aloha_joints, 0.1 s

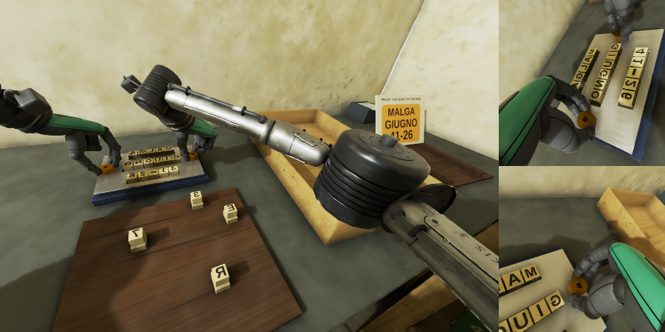R joints 112 3 -82 60 48 -94 98, 721 10 42, 10 11 -99, 74 -67 0, 21, tips 14 27 124, 25 63 126, 6 64 125, -10 43 56, -22 41 51. L joints 120 52 -94 82 105 -57 -3, 681 204 44, -8 -12 -99, -84 54 0, 21, tips 16 -28 124, 24 -65 125, 5 -64 125, -10 -42 56, -22 -42 51. Torso joints 78. Base. Head -13 14. Camera 260 -21 328, 79 -22 -58, -21 -97 9
[2.095, 0.906, -1.638, 1.424, 1.829, -0.991, -0.051, 0.22, 0.016, -0.028, 0.124, 0.024, -0.065, 0.125, 0.005, -0.064, 0.125, -0.010, -0.042, 0.056, -0.022, -0.042, 0.051, 1.959, 0.057, -1.428, 1.048, 0.841, -1.640, 1.705, 0.22, 0.014, 0.027, 0.124, 0.025, 0.063, 0.126, 0.006, 0.064, 0.125, -0.010, 0.043, 0.056, -0.022, 0.041, 0.051, 0.078, 0.000, 0.000, 0.000, -0.230, 0.245]

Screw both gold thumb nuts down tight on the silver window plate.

[2.096, 0.906, -1.639, 1.425, 1.829, -0.994, -0.050, 0.07, 0.017, -0.033, 0.123, 0.023, -0.063, 0.124, 0.005, -0.062, 0.124, -0.010, -0.042, 0.056, -0.021, -0.041, 0.051, 1.961, 0.053, -1.427, 1.043, 0.842, -1.641, 1.703, 0.08, 0.015, 0.032, 0.123, 0.024, 0.061, 0.125, 0.006, 0.062, 0.124, -0.010, 0.043, 0.056, -0.021, 0.041, 0.051, 0.078, 0.000, 0.000, 0.000, -0.231, 0.245]
